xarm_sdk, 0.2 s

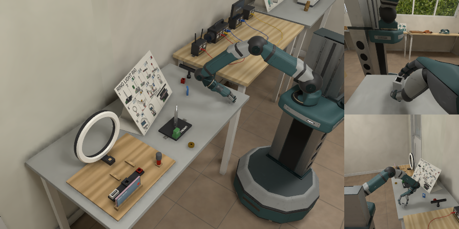R 228 -351 29, -63 14 -76, 13 99 7, 44, tips 15 17 124, 21 76 126, 4 76 125. Base. Camera 1494 499 1148, -52 -55 -65, -75 66 3
arm.set_servo_cartesian([228.0, -351.1, 29.1, 174.5, -39.9, 175.9])
arm.set_gripper_position(392)
arm.move_thumb(15.4, 17.0, 124.3)
arm.move_index(21.1, 76.2, 125.6)
arm.move_middle(4.4, 76.3, 124.9)
base.move(0.0, 0.0, 0.0)

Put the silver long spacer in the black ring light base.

arm.set_servo_cartesian([228.1, -351.1, 29.4, 174.5, -39.9, 175.9])
arm.set_gripper_position(334)
arm.move_thumb(15.4, 22.0, 124.3)
arm.move_index(21.1, 70.2, 125.6)
arm.move_middle(4.4, 72.3, 124.9)
